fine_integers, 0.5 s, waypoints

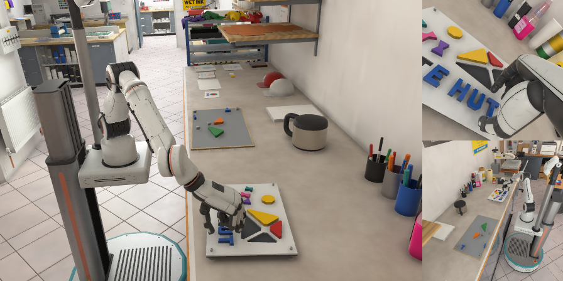R 467 -564 62, 1 -1 -100, 100 -9 1, 38, tips 21 25 176, 22 108 178, 9 62 105, -14 57 92, -31 56 82. Base. Camera 378 -1397 764, 6 90 -43, 100 -9 -4
46716,-56424,6206,23087,21117,45,3824,2130,2527,17647,2153,10792,17814,916,6171,10481,-1386,5683,9156,-3060,5612,8235,0,0,0

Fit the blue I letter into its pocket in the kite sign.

45878,-37031,7672,19397,24646,48,3881,2149,2539,17648,2194,10778,17814,885,6183,10451,-1385,5700,9411,-3019,5567,8433,-6,-2,-5
